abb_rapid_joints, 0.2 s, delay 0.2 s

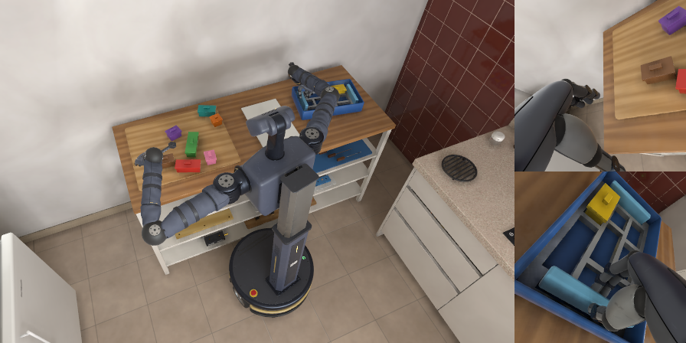R joints 92 61 -103 61 69 -93 114, 535 -608 85, 5 11 -99, -39 -91 -12, 14, tips 14 32 124, 23 61 125, 5 61 125, -10 43 56, -22 42 51. L joints 90 97 -69 127 -101 77 -140, 418 413 242, 0 0 -100, -99 -15 0, 96, tips 15 12 123, 21 -106 124, 4 -106 125, -13 -107 122, -28 -104 102. Torso joints 700. Base. Camera -690 633 1572, 49 -36 -79, -58 -81 1
T_ROB_R: MoveAbsJ [91.7,61.2,-103.0,61.2,68.6,-92.7,114.3], vmax, fine, tool0;
T_ROB_R: g_MoveTo 14.1;
T_ROB_R: Set_thumb [13.9,31.8,124.2];
T_ROB_R: Set_index [22.9,60.7,124.9];
T_ROB_R: Set_middle [5.4,61.0,125.3];
T_ROB_R: Set_ring [-9.8,43.2,56.0];
T_ROB_R: Set_little [-21.9,42.0,50.7];
T_ROB_L: MoveAbsJ [89.6,96.6,-69.3,127.2,-101.4,77.4,-139.7], vmax, fine, tool0;
T_ROB_L: g_MoveTo 96.0;
T_ROB_L: Set_thumb [15.1,12.0,123.1];
T_ROB_L: Set_index [21.1,-105.7,124.2];
T_ROB_L: Set_middle [4.0,-106.2,125.3];
T_ROB_L: Set_ring [-12.6,-106.9,121.5];
T_ROB_L: Set_little [-28.2,-104.4,102.2];
Set_torso [700.0];
Set_base [0.0,0.0,0.0];

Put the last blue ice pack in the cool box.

T_ROB_R: MoveAbsJ [89.4,60.7,-102.8,60.6,68.6,-90.7,115.2], vmax, fine, tool0;
T_ROB_R: g_MoveTo 0.0;
T_ROB_R: Set_thumb [17.3,60.0,113.1];
T_ROB_R: Set_index [20.8,45.3,119.0];
T_ROB_R: Set_middle [5.2,46.8,118.4];
T_ROB_R: Set_ring [-10.0,42.7,55.8];
T_ROB_R: Set_little [-21.4,41.6,51.0];
T_ROB_L: MoveAbsJ [89.6,96.6,-69.3,127.2,-101.4,77.4,-139.8], vmax, fine, tool0;
